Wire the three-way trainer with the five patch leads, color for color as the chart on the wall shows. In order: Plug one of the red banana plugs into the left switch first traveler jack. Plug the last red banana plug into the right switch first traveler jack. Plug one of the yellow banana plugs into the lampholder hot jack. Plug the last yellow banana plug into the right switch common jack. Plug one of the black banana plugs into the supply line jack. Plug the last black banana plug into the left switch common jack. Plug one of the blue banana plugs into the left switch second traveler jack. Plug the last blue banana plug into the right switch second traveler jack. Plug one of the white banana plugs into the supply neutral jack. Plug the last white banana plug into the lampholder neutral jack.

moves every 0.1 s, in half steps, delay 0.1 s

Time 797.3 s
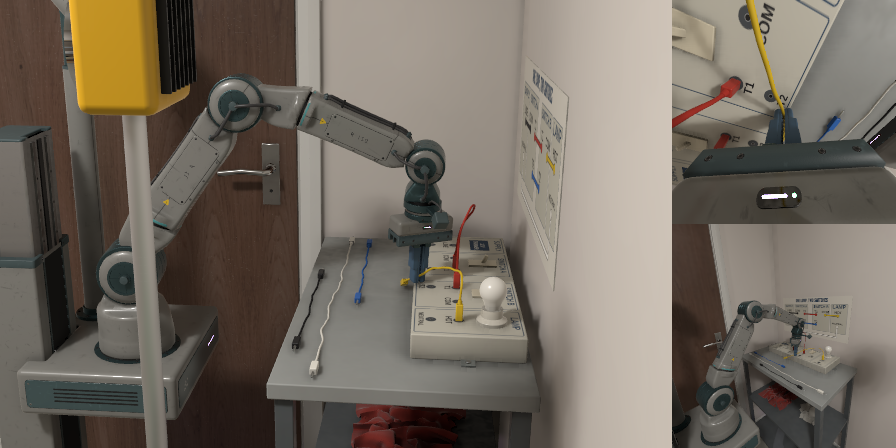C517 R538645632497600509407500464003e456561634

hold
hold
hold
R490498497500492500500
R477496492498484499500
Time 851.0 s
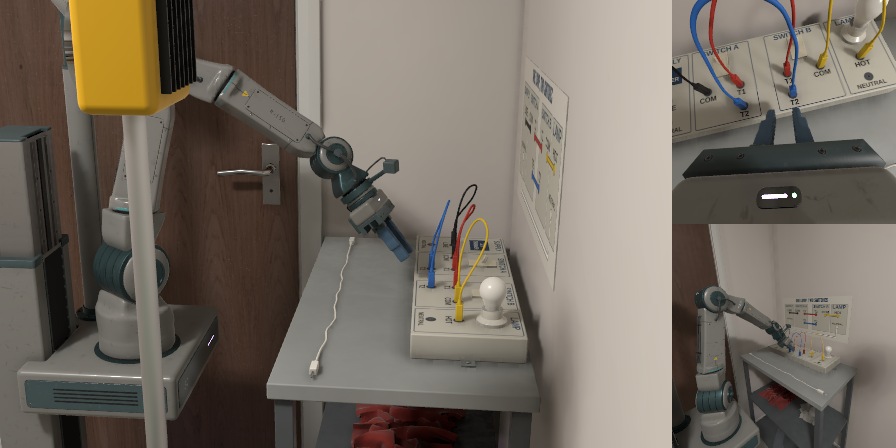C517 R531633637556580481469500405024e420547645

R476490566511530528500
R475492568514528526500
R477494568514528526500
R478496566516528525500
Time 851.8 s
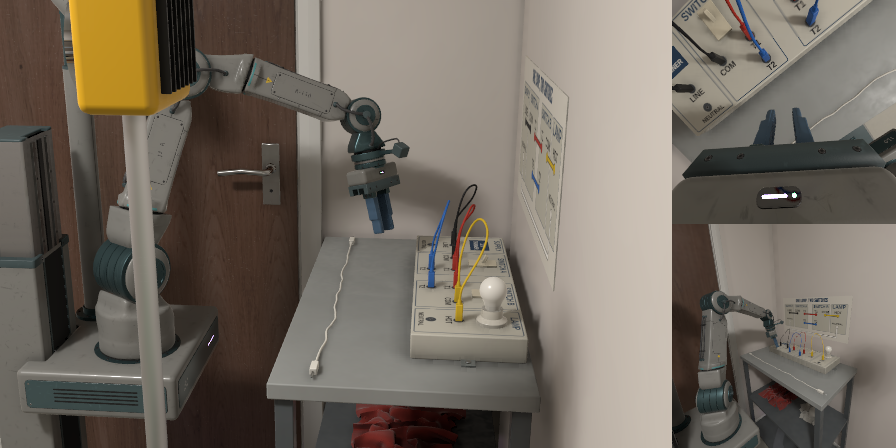C517 R522629665516598485434500425024e430552658

R482498568521530520500
R482500568521530520500
R482502566524528519500
R483502564525528515500
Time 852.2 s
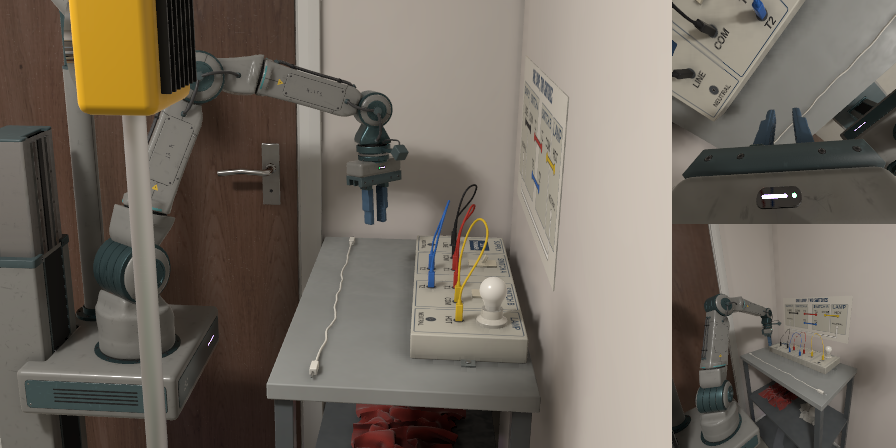C517 R519629679500600498420499440024e435554662

R483504562525528515500
R483506564527528514500
R483510562527528514500
R484512560528528512500
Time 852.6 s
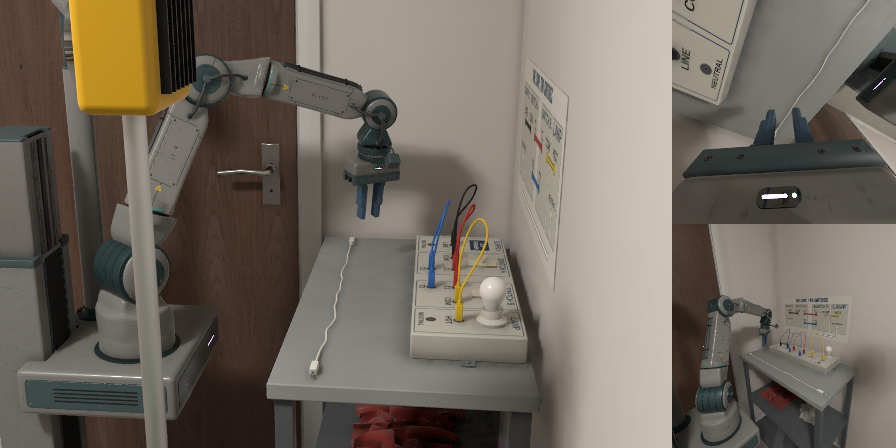C517 R516630690492599515411500454024e436555662

R484514560528528510500
R484516558529530508500
R485518554529530508500
R485524554529528506500
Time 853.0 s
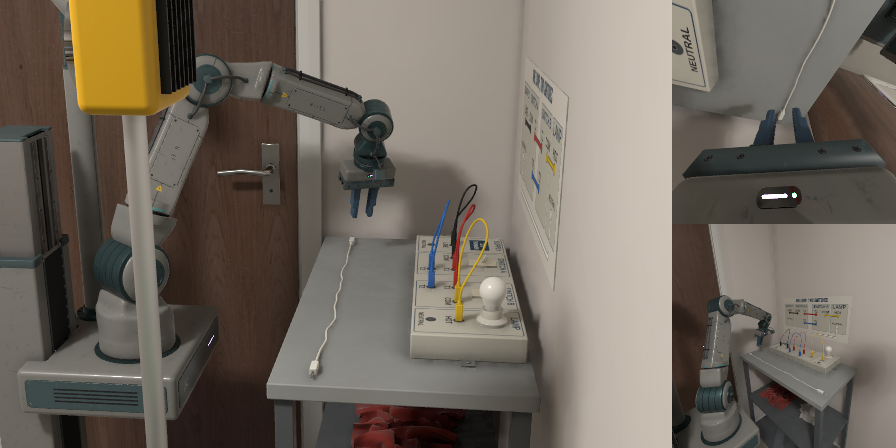C517 R512633703491592538403500476024e436555661

R486528552530528504500e488496499
R486532550529528502500
R487538548529528502500
R488542542529526500500
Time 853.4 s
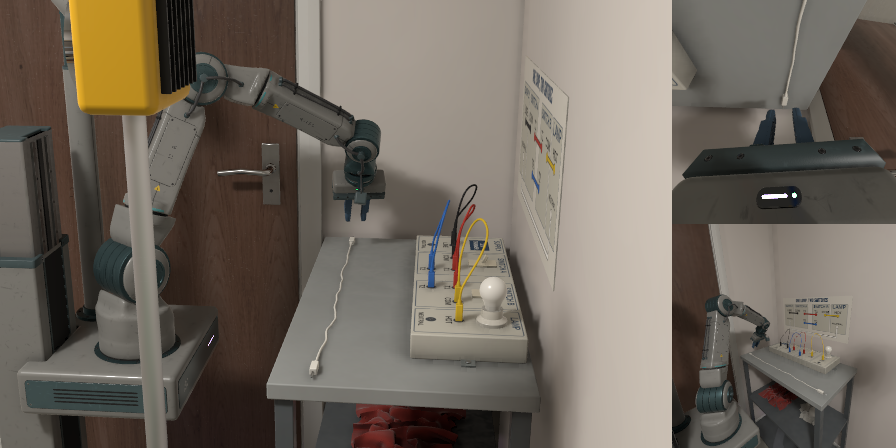C517 R510638713496584555400500493024e434554661

R492538531523522500500
R494530521517516498500
R497518512509510498500
R497508503504504499500
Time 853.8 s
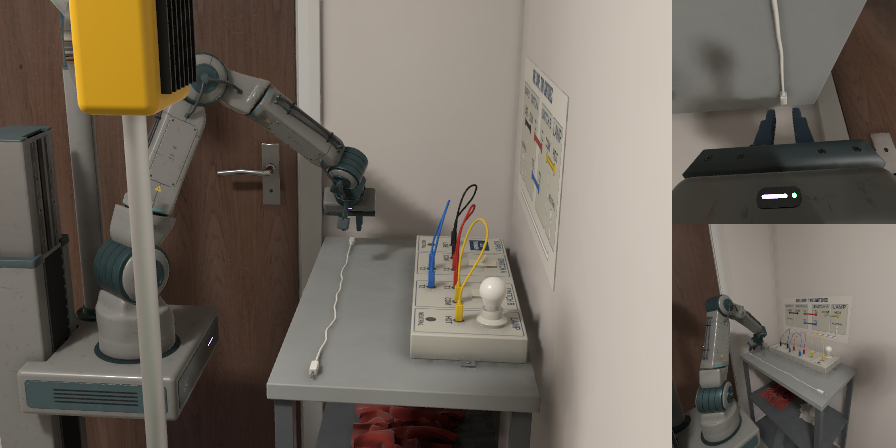C517 R508646720506573568400500509024e435554661

hold
hold
hold
R501508511
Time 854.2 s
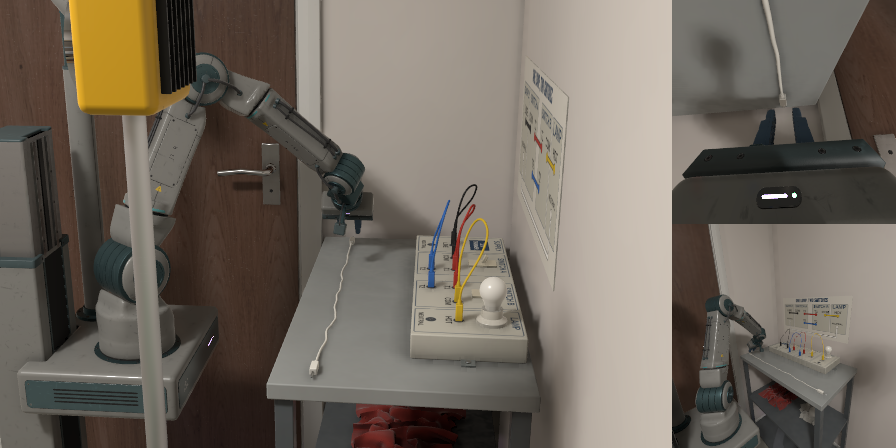C517 R507647720507572569401500510024e435554661

R502518521500500500496
R502528530
R502532530
R502530521
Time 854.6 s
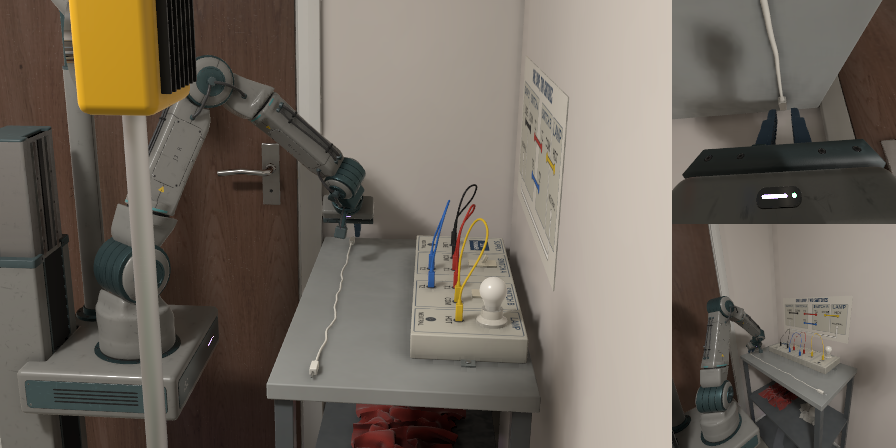C517 R508651725507572569401500510020e437556664

R503524513
R501512504
hold
hold
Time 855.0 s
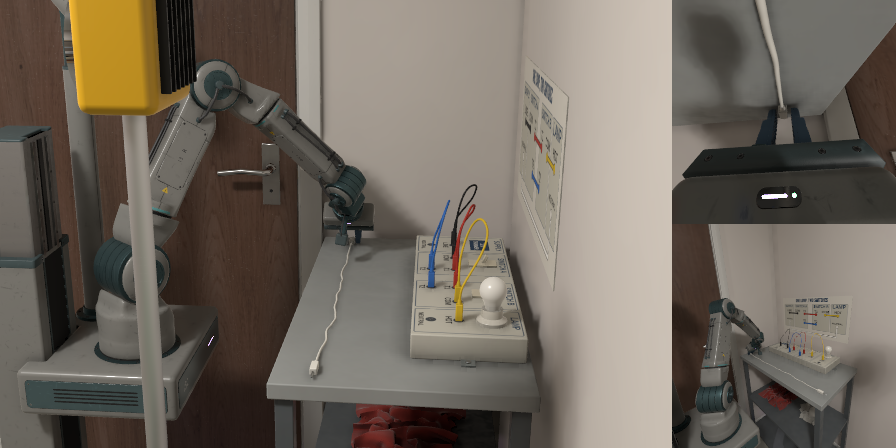C517 R508655727507572569401500510020e439558666

R500498500500502500480
hold
hold
hold
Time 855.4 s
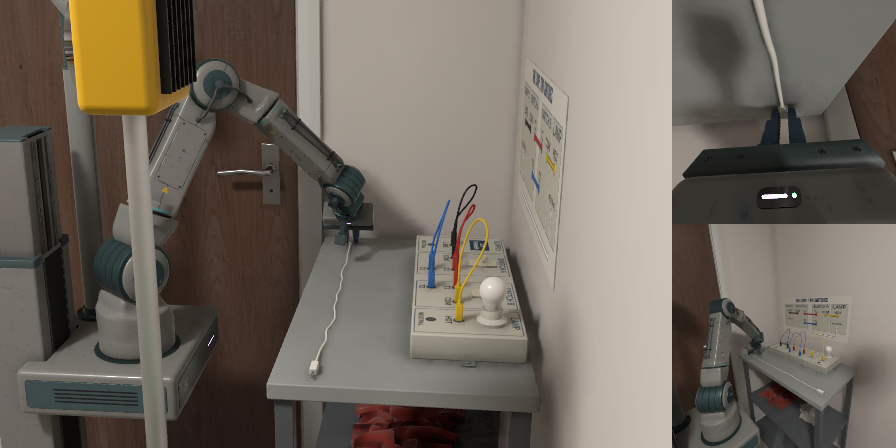C517 R508655727507572569401500511011e439558666

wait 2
R500486494492490500500
R502472486484480500500
R503462480475474499500
R506462479473472501500
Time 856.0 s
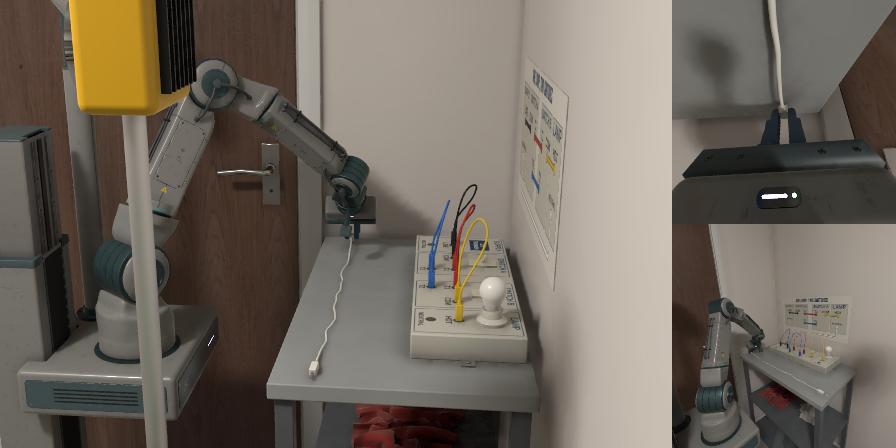C517 R508650725500579562400501500011e438557666

R508462477469472500500
R510462478469472498500
R512464478471470494500
R514468479472470495500
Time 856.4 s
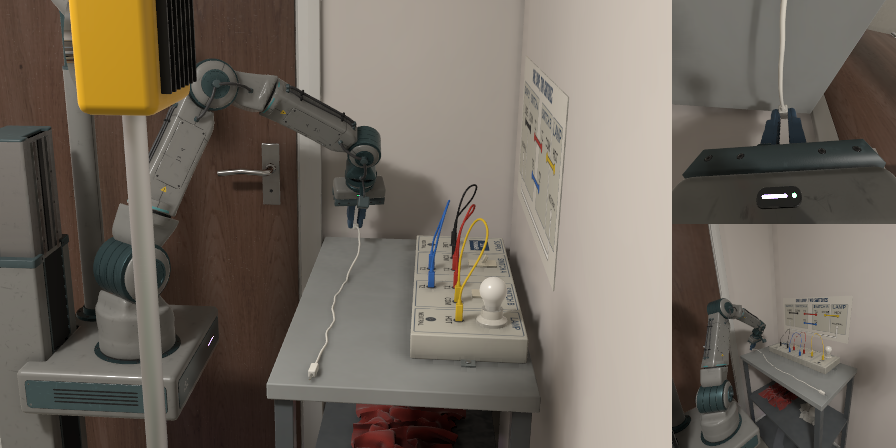C517 R510643721492589546402500483011e438558668

R516470478473470493500
R519472476474472491500
R521474477472472488500
R523476477472472488500
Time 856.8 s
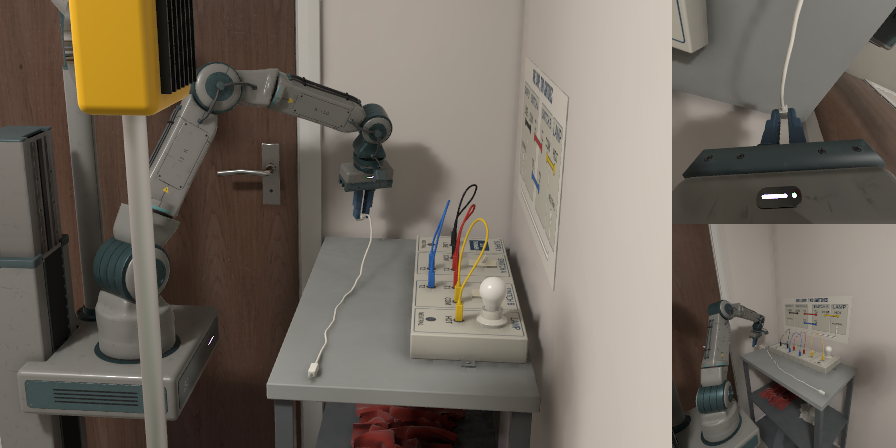C517 R514637716491597523408501461011e440561672

R527478478475470487500
R530480475475470487500e504514524
R532482475475470485500
R533484478476472483500
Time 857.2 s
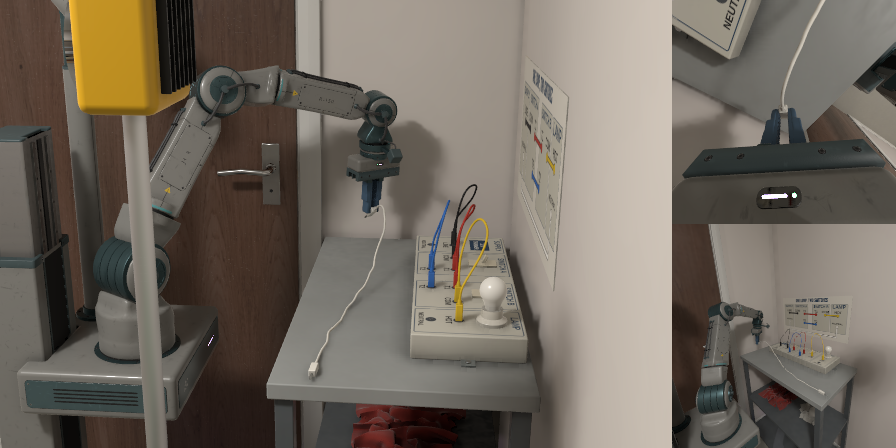C517 R519633711496600506417500444011e441563675

R534486474476472481500
R536488475479470480500
R535488476479470480500
R535488476481470478500
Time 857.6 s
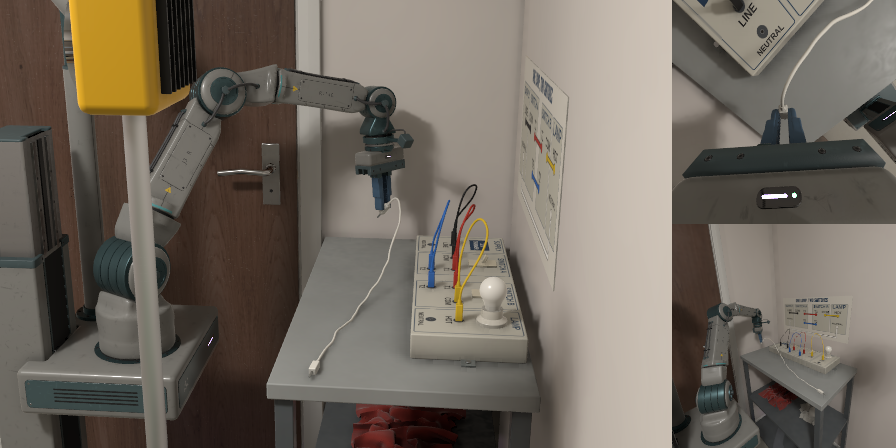C517 R527630706511599490432500427011e440564678

R538492475482472476500
R536492473484472475500
R536496475484472475500
R536498475484470475500
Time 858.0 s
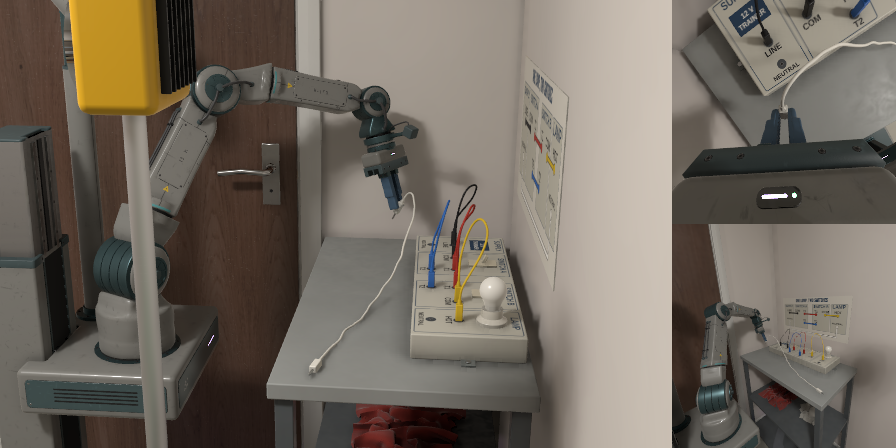C517 R534629702528594483446501416011e438563678

R535502476486470474500
R536504475488470474500
R536508473489472472500
R536512475491472473500
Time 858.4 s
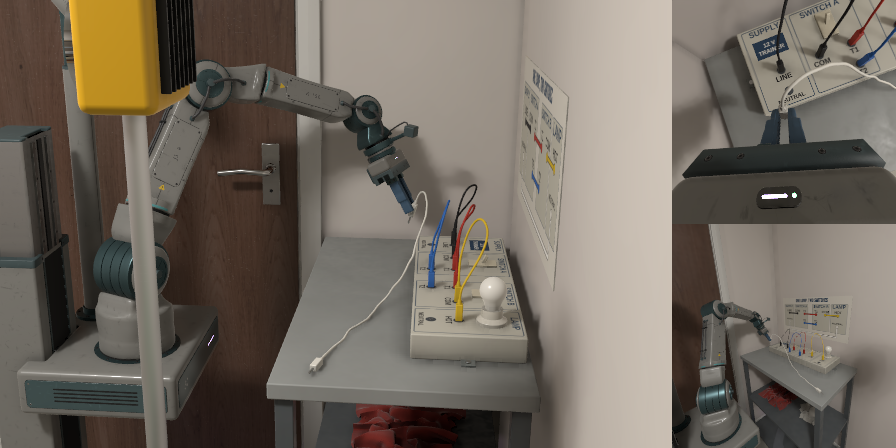C517 R541629696548586482464501407011e434560676

R534516474491472471500
R535518472493472471500
R529520479496476476500
R521520485498482483500
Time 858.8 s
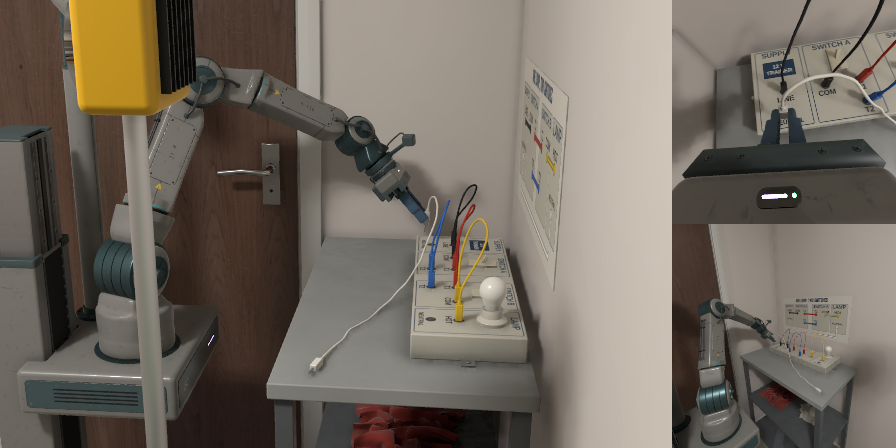C517 R549633691568572490485501401011e431558674

R512516493499490489500
R505508497499496496500
hold
R501500498
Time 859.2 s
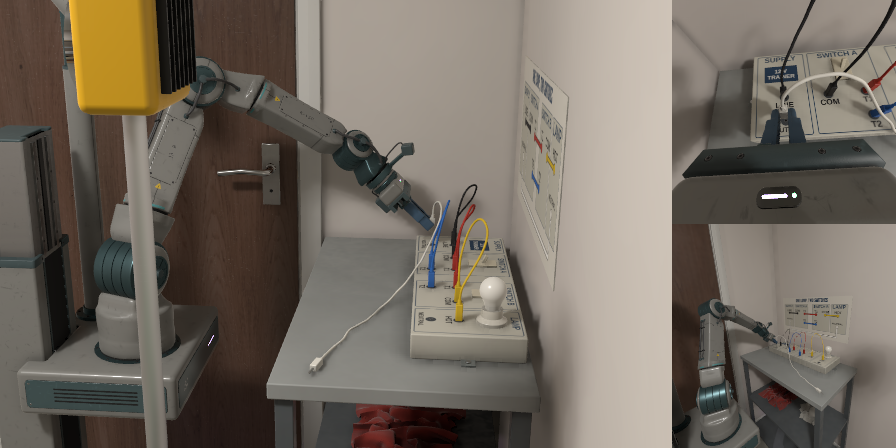C517 R550636690572569493490500401011e431558675

hold
R500502500
hold
hold
hold
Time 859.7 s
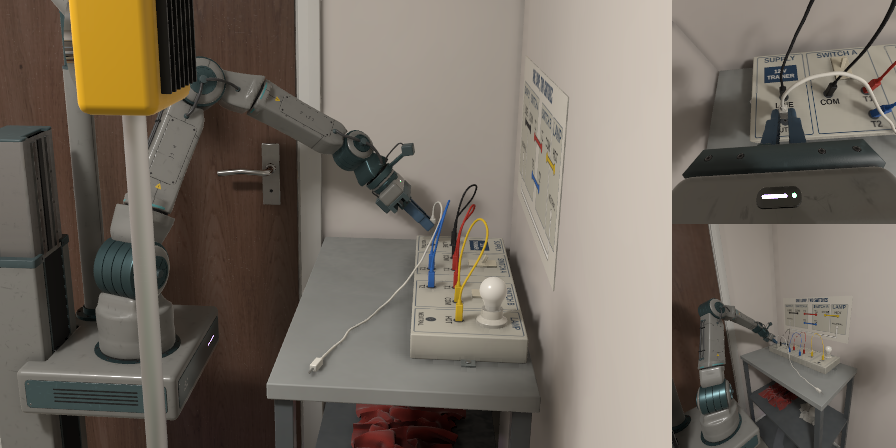C517 R550636690572569493489500401011e431559675

R500506500
R500512500
R500518500
R498520499
R498526499
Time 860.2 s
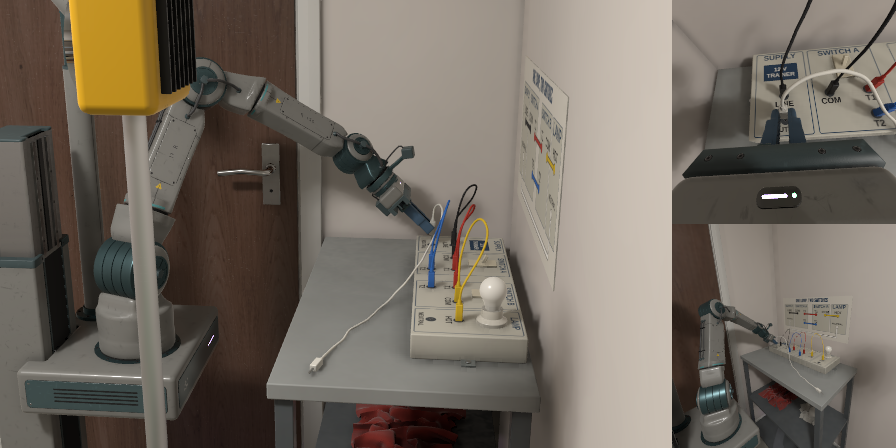C517 R550638690572569493489501401011e432560677

R500530500
R500534500
R500536500
R500534500
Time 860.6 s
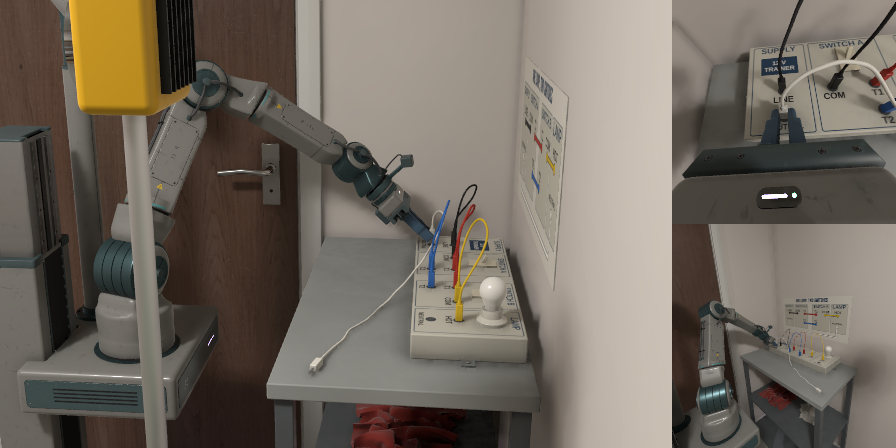C517 R550642690573568493489501401011e432561679

R500524500
R500512500
R500500500
R500498500
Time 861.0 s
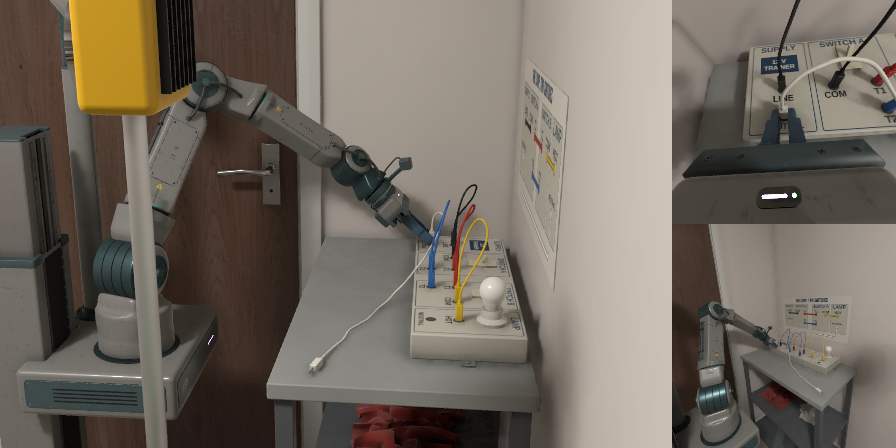C517 R550643690573568493489501401011e432561680

hold
hold
hold
hold
R498496499
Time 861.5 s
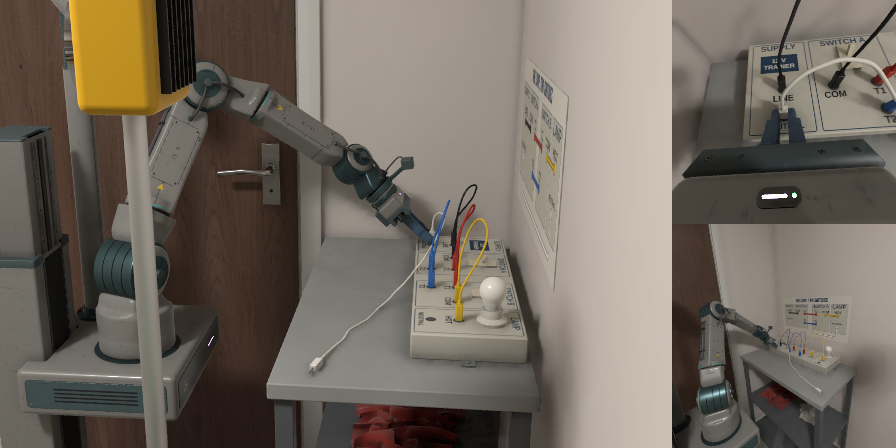C517 R550643690572569493489501401011e433561679

hold
hold
R498496499500500500513
hold
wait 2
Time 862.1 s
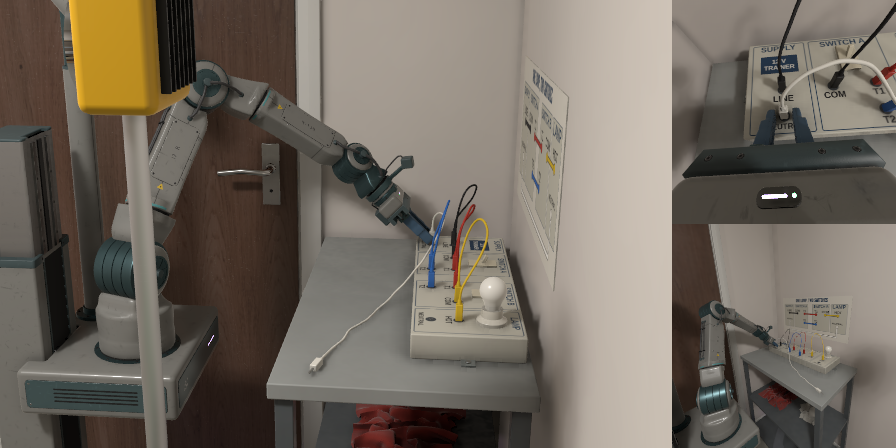C517 R550642690572569493489501401024e432561679

R494494500499498502500
R483480502499496504500
R467466491502492509500
R451456474502488517500
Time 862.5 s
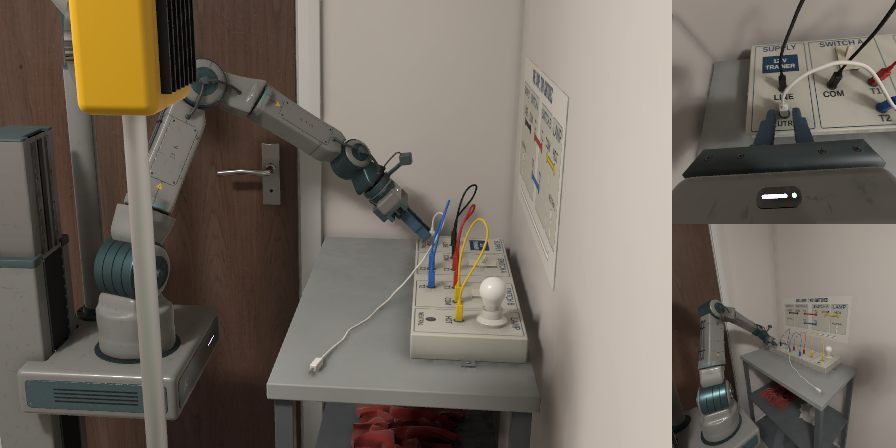C517 R548640690571570494491500400024e431559677

R446458448501482525500
R447466429500476529500
R452478416498474531500
R453484413497474532500
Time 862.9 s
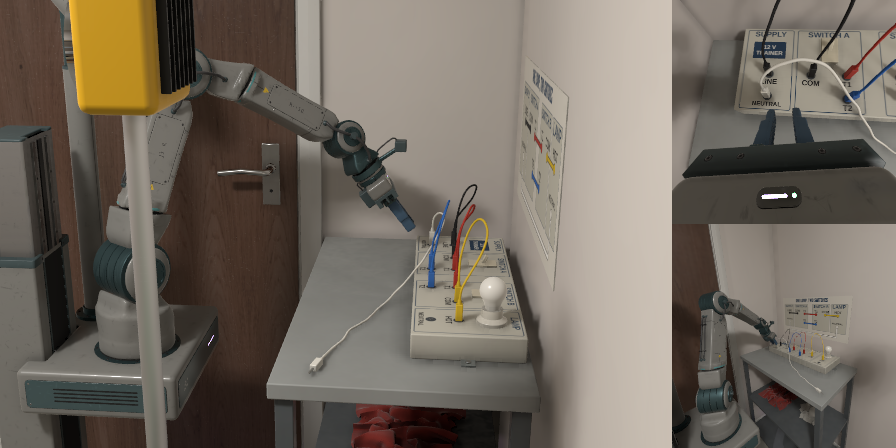C517 R536632677556583504507500400024e426549652

R456488411497474532500
R458490410495474532500
R461492408494472531500
R463494409491472533500
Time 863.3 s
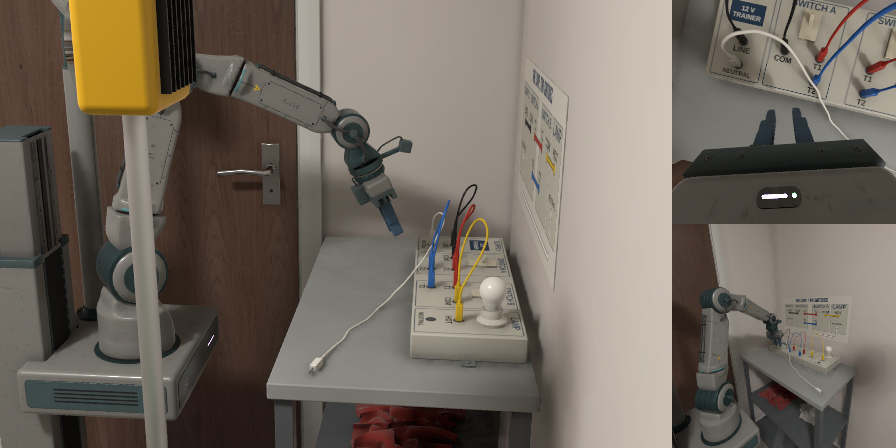C517 R529630661538592509523500403024e425548644

R464494405489474532500
R464494405488474530500
R463496407488474530500e519506497
R463498407486474529500
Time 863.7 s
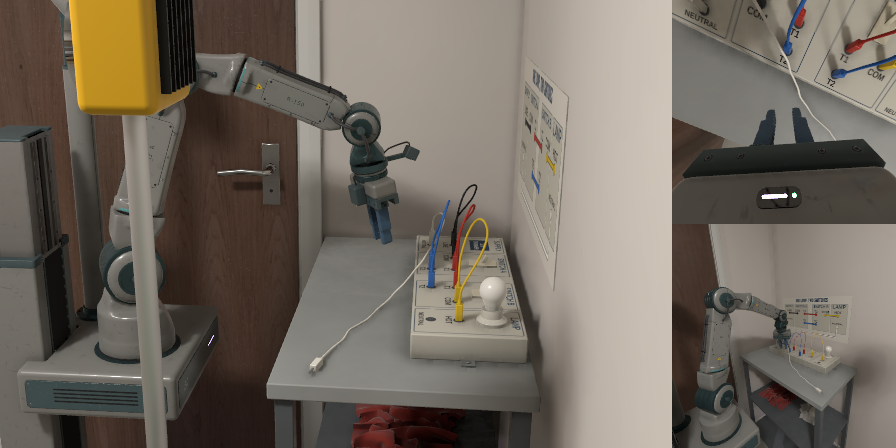C517 R521629643517598508541500409024e427548640

R465500408484474529500
R464500405482474526500
R465500408482474526500
R464502411481474526500
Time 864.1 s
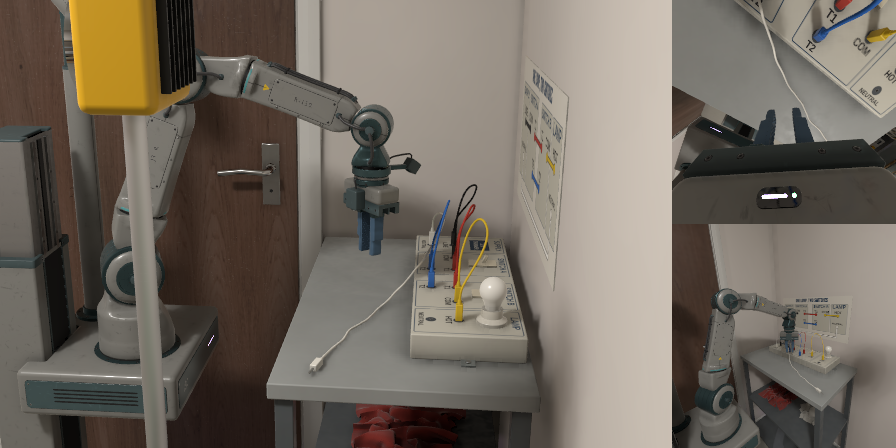C517 R514629624497600498557500418024e431549639

R467506410479474525500
R467508410477474523500
R468510412477474523500
R465514414476474520500
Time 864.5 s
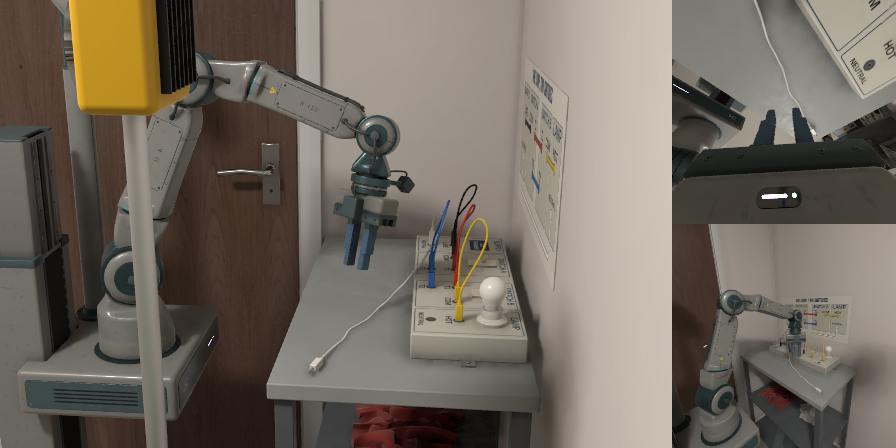C517 R507630606482597482571500430024e435551638

R467518416476474520500
R469520417474474518500
R470526419474474518500
R470532421472474517500
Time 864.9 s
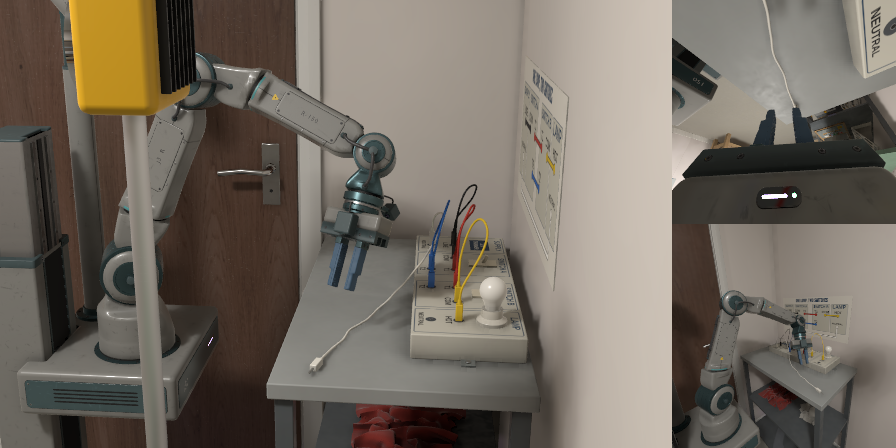C517 R500634587474588460584500446024e438551637

R471540426473474515500
R473548431472474513500e518508511
R478546444476478510500e521508514
R485536463481484507500e518508511
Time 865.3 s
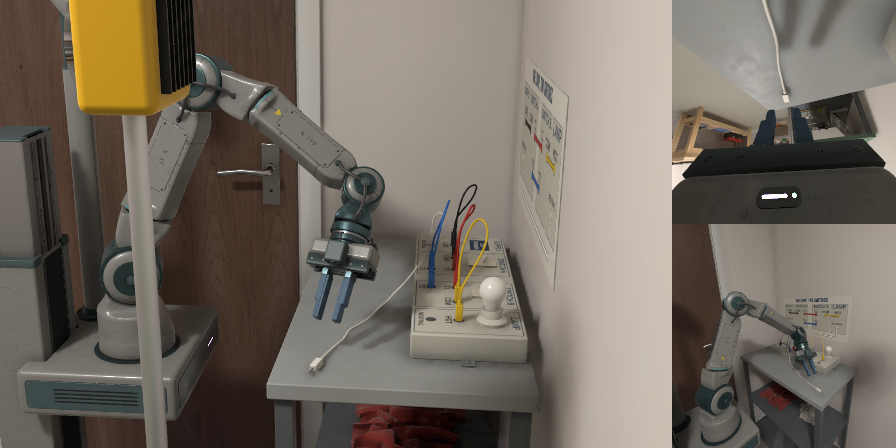C517 R494643573474576440592500461024e441553638

R492524477489490503500
R497512489
R499504496498498499500
hold
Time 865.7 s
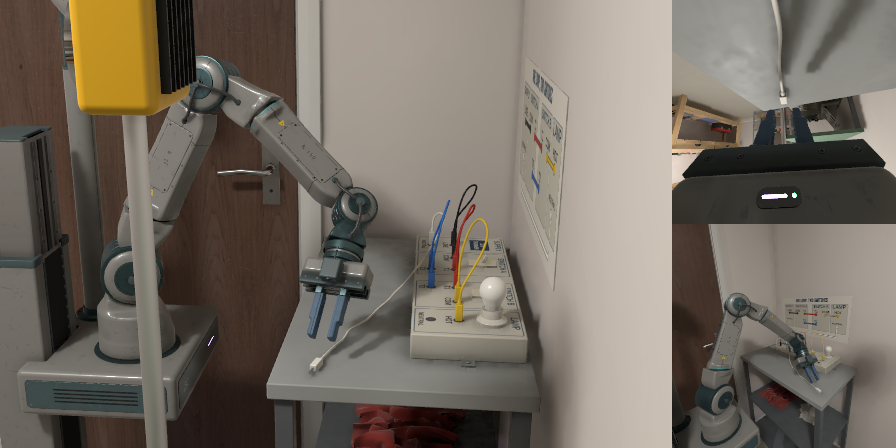C517 R493646570476572435594500465024e443554639

hold
hold
R496510493
R494522484499500502496
R490532476
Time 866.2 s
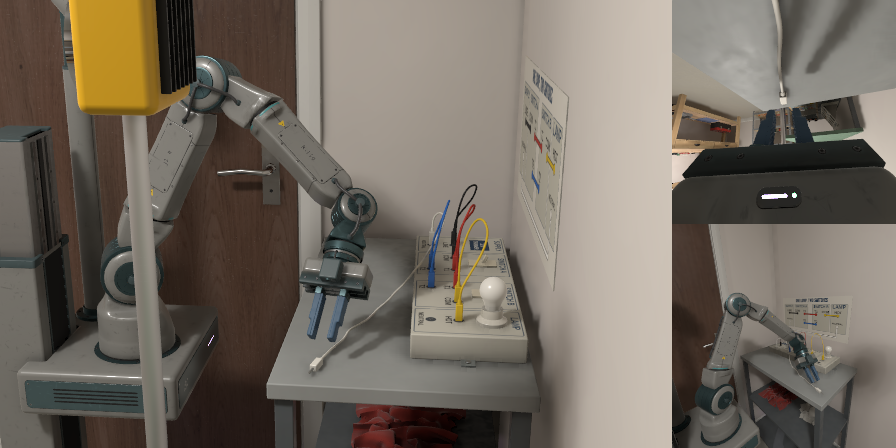C517 R493647569476572435594500465024e443554639

R490536475
R493530481
R495524486
R499512496
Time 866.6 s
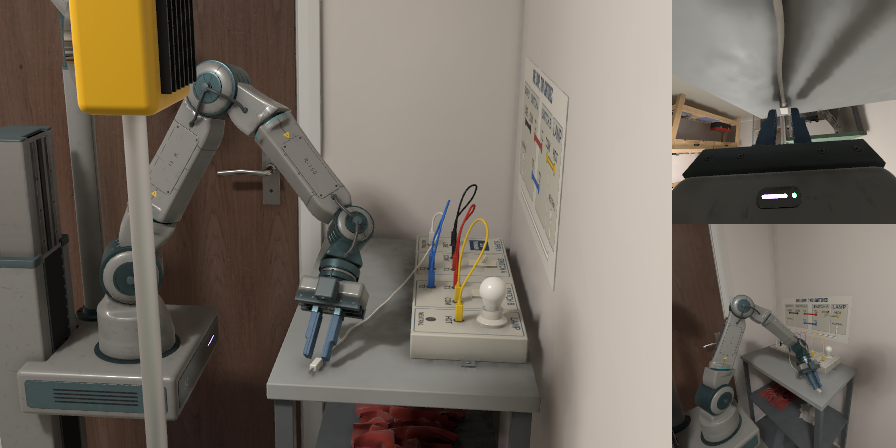C517 R491654565475572435594500465020e448556638

R499506498
hold
R500500500502498501480
hold
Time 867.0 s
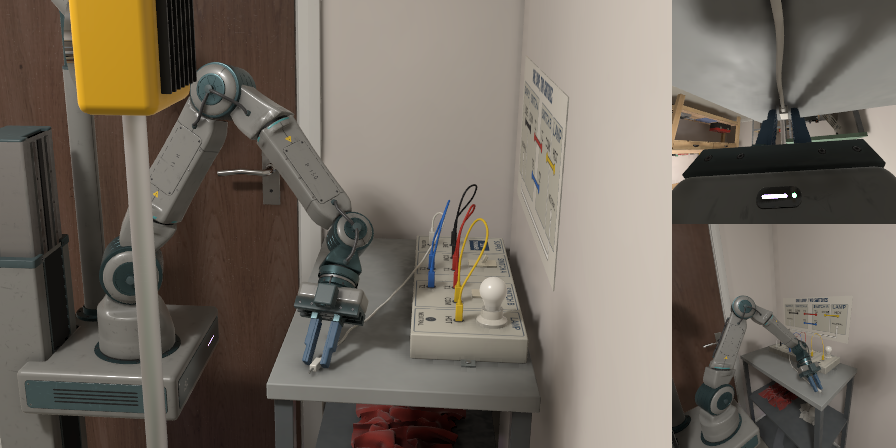C517 R491655564476572435594500465020e449557638

R500500500500500500500
hold
hold
hold
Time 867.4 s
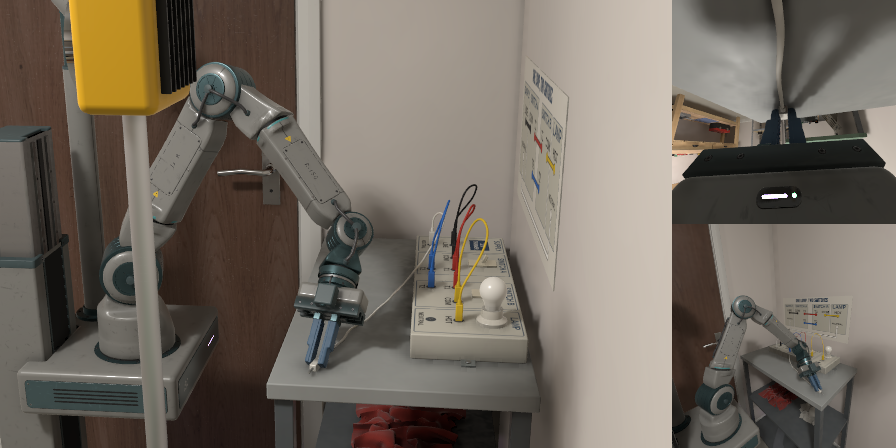C517 R491655564476572435594501466011e449557638

R502484507509508496500
R505470512519516493500
R507458512524524488500
R509458513526526486500
